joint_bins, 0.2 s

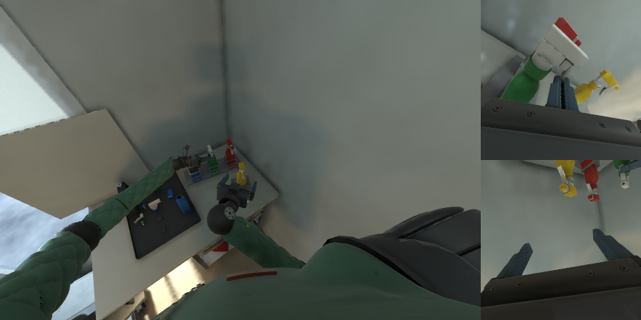R joints -7 13 -44 140 -63 -96 54, 491 -130 348, 78 -52 -36, 56 83 0, 110. L joints 43 26 -65 69 140 -48 109, 827 -40 157, 4 -99 -16, -86 -11 49, 4. Torso joints 945. Base. Camera 136 -21 902, 63 -19 -75, -29 -96 0

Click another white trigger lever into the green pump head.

128 128 128 128 128 128 128 255 126 128 130 129 128 128 124 0 128 128 128 128
